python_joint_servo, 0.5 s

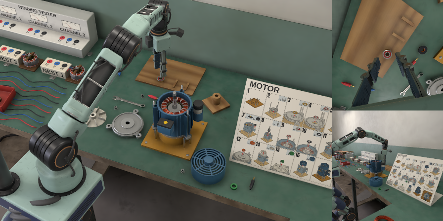R joints 12 55 29 62 -25 69 52, 665 26 75, -1 0 -100, -60 -80 0, 46. Torso joints 295. Camera -557 -752 1358, 58 36 -73, 51 -86 -2
arm.servo_j([0.213, 0.957, 0.510, 1.086, -0.440, 1.206, 0.909])
arm.gripper.move(0.046)
torso.move(0.295)

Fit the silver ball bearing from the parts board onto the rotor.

arm.servo_j([0.212, 0.967, 0.504, 1.099, -0.445, 1.179, 0.912])
